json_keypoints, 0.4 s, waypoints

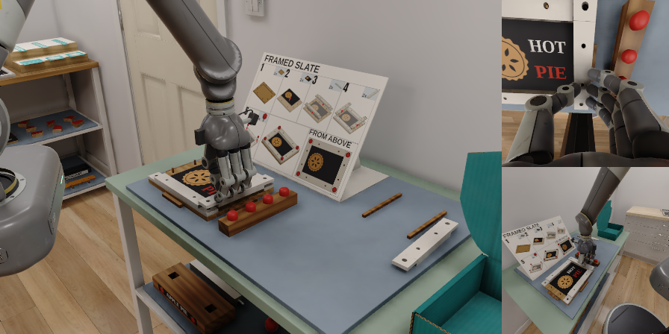R 473 245 72, 0 -1 -100, 42 -91 1, 8, tips 0 -20 176, 30 12 178, 0 12 178, -30 12 178. Base. Camera 298 -665 563, 22 87 -43, 96 -27 -4
{"arm": {"points": [472.9, 245.9, 192.4, 466.6, 257.6, 72.3, 478.5, 231.9, 72.5], "thumb": [0.0, -19.9, 175.9], "index": [30.3, 11.6, 178.2], "middle": [0.0, 11.7, 178.2], "ring": [-30.3, 11.8, 177.9]}, "base": [0.0, 0.0, 0.000]}

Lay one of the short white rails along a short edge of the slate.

{"arm": {"points": [473.7, 243.4, 181.9, 470.5, 252.3, 61.9, 478.9, 234.1, 62.0], "thumb": [0.0, 7.9, 162.0], "index": [30.3, -3.2, 171.5], "middle": [0.0, -3.1, 171.5], "ring": [-30.3, -3.2, 171.3]}, "base": [0.5, 0.0, 0.000]}
